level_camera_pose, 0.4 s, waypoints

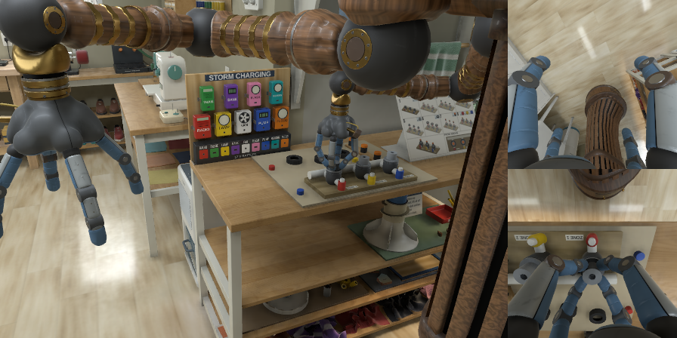R 284 535 1245, 0 100 0, -92 0 40, 30, tips 0 -25 178, 24 0 179, 0 25 179, -25 0 178. L -293 312 550, 0 100 0, -65 1 76, 195, tips 0 110 179, 110 0 179, 0 -110 179, -110 0 179. Camera 639, 0 41 91, 100 0 0
R571634561500600500408500540030t500500500i500500500m500500500r500500500 L427578388500600500435501576195t500500500i500500500m500500500r500500500

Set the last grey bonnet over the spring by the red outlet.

R571634561500600500408500540037t500496499i504500500m500504500r496500500
